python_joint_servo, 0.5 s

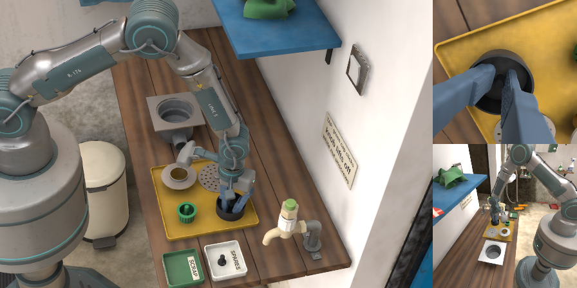R joints 26 49 106 0 24 -71, 508 -230 841, 0 0 -100, -71 71 0, 15. Torso joints 255. Camera -36 -1185 2176, 33 63 -71, 91 -42 5
arm.servo_j([0.450, 0.862, 1.851, 0.001, 0.421, -1.237])
arm.gripper.move(0.015)
torso.move(0.255)

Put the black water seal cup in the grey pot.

arm.servo_j([0.451, 0.864, 1.848, 0.002, 0.423, -1.240])
arm.gripper.move(0.000)
